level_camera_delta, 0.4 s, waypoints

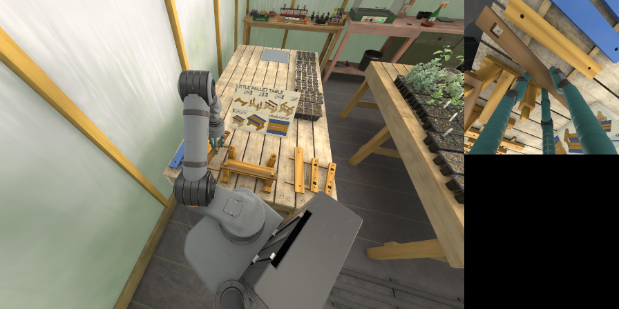R -88 719 568, 0 100 1, -89 -1 46, 50. Base. Camera 833, 0 81 59, 100 0 0

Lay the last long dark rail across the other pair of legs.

R560413485499552500491 B500500500
